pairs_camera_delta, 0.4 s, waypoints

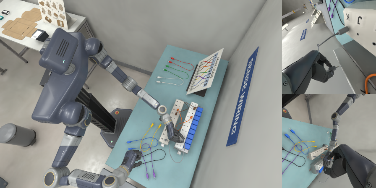R -8 356 852, 66 29 69, -7 -90 44, 14, tips 15 26 124, 15 68 125, 6 43 74, -10 40 66, -22 39 59. L 274 306 1025, 89 46 -3, 44 -82 37, 2, tips 16 -33 124, 18 -55 125, 7 -45 62, -10 -43 56, -22 -42 51. Base. Camera 1222, -12 -43 -89

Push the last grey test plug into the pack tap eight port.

R: position x=+0 y=+0 z=+0 rotation rx=+0.0 ry=+0.0 rz=+0.1 grip=-1 thumb thumb_x=+0 thumb_y=+0 thumb_z=+0 index index_x=+0 index_y=+0 index_z=+0 middle middle_x=+0 middle_y=+0 middle_z=+0 ring ring_x=+0 ring_y=+0 ring_z=+0 little little_x=+0 little_y=+0 little_z=+0 | L: position x=+2 y=+2 z=+1 rotation rx=+3.8 ry=+2.0 rz=-1.4 grip=-2 thumb thumb_x=+4 thumb_y=-21 thumb_z=-8 index index_x=+2 index_y=+21 index_z=-9 middle middle_x=+0 middle_y=+0 middle_z=+0 ring ring_x=+0 ring_y=+0 ring_z=+0 little little_x=+1 little_y=+0 little_z=+0 | base forward=+0 left=+0 turn_left=+0.0
